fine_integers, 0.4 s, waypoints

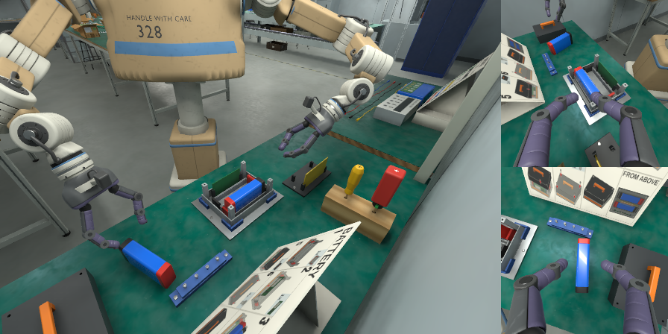R 550 -81 169, 29 41 -87, 81 -58 0, 51, tips 0 -34 146, 0 34 147. L 348 305 215, 14 -75 -64, -98 -18 0, 18, tips 0 18 146, 0 -17 147. Base. Camera 861 142 578, -77 9 -63, 11 99 2
55024,-8073,16940,-25131,-12951,-6705,5132,0,-3430,14571,0,3362,14655,34794,30470,21538,18735,-15688,8733,1776,0,1755,14608,0,-1682,14653,0,0,0

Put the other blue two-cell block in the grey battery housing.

55023,-7917,11510,-25144,-12950,-6713,5109,0,-3409,14552,0,3365,14644,34781,30404,17216,18724,-15689,8737,1764,0,1716,14628,0,-1717,14664,12,-7,-4
